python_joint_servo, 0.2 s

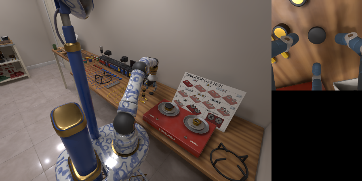R joints -39 55 -13 55 11 71 67, 574 336 73, 1 1 -100, 77 -63 0, 69, tips 0 -42 146, 37 21 146, -37 21 146. Torso joints 528. Base. Camera -172 -395 731, 50 66 -56, 80 -60 1
arm.servo_j([-0.680, 0.952, -0.220, 0.963, 0.190, 1.232, 1.176])
arm.gripper.move(0.069)
arm.move_thumb(0.000, -0.042, 0.146)
arm.move_index(0.037, 0.021, 0.146)
arm.move_middle(-0.037, 0.021, 0.146)
torso.move(0.528)
base.move(0.000, 0.000, 0.000)

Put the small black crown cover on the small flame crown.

arm.servo_j([-0.680, 0.968, -0.218, 0.978, 0.192, 1.201, 1.174])
arm.gripper.move(0.063)
arm.move_thumb(0.000, -0.037, 0.146)
arm.move_index(0.033, 0.018, 0.146)
arm.move_middle(-0.033, 0.019, 0.146)
